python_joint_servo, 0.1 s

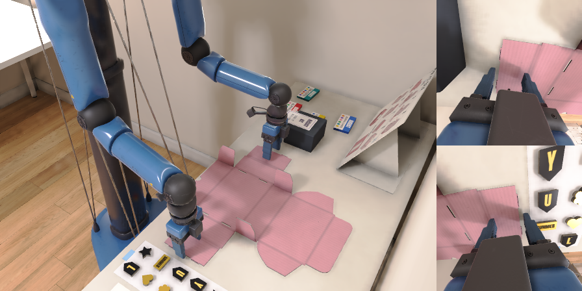R joints 8 2 83 4 -85 -8, 440 -251 25, 0 6 -100, 0 -100 -6, 60. L joints 3 2 83 3 -85 -3, 439 223 24, 0 -6 -100, 0 -100 6, 60. Torso joints 811. Base. Camera 893 -769 937, -43 64 -64, 83 56 0
right.servo_j([0.137, 0.037, 1.441, 0.062, -1.488, -0.143])
right.gripper.move(0.060)
left.servo_j([0.057, 0.028, 1.450, 0.060, -1.483, -0.061])
left.gripper.move(0.060)
torso.move(0.811)
base.move(0.000, 0.000, 0.000)

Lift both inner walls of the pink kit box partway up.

right.servo_j([0.137, 0.039, 1.436, 0.061, -1.483, -0.142])
left.servo_j([0.056, 0.029, 1.449, 0.059, -1.482, -0.060])
